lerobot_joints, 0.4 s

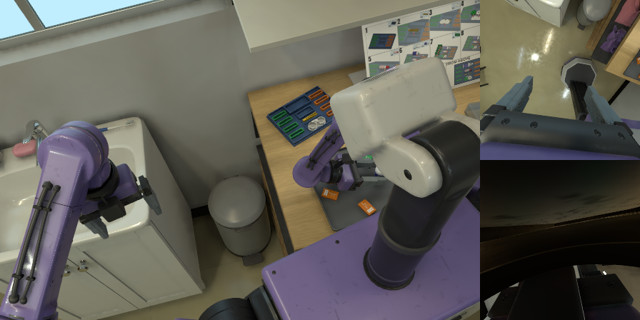R joints 99 -4 22 88 -27 -118 38, 380 -278 839, -29 -91 -31, 95 -30 0, 50. L joints 159 80 60 120 9 -158 -67, 340 340 1205, 0 0 -100, 0 -100 0, 94. Torso joints 768. Base. Camera -71 197 1827, 56 -12 -82, -39 -91 -14
{"right_j1.pos": 99.4, "right_j2.pos": -3.9, "right_j3.pos": 21.9, "right_j4.pos": 88.4, "right_j5.pos": -26.8, "right_j6.pos": -118.3, "right_j7.pos": 38.1, "right_grip.pos": 53, "left_j1.pos": 158.7, "left_j2.pos": 79.7, "left_j3.pos": 60.0, "left_j4.pos": 119.8, "left_j5.pos": 9.2, "left_j6.pos": -158.2, "left_j7.pos": -66.8, "left_grip.pos": 100, "t1.pos": 768.1, "forward.pos": 0.0, "left.pos": 0.0, "turn_left.pos": 0.0}

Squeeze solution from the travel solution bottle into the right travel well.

{"right_j1.pos": 99.5, "right_j2.pos": -3.2, "right_j3.pos": 21.8, "right_j4.pos": 89.0, "right_j5.pos": -27.7, "right_j6.pos": -117.6, "right_j7.pos": 37.8, "right_grip.pos": 53, "left_j1.pos": 158.7, "left_j2.pos": 79.7, "left_j3.pos": 60.0, "left_j4.pos": 119.8, "left_j5.pos": 9.2, "left_j6.pos": -158.2, "left_j7.pos": -66.7, "left_grip.pos": 100, "t1.pos": 768.1, "forward.pos": 0.0, "left.pos": 0.0, "turn_left.pos": 0.0}
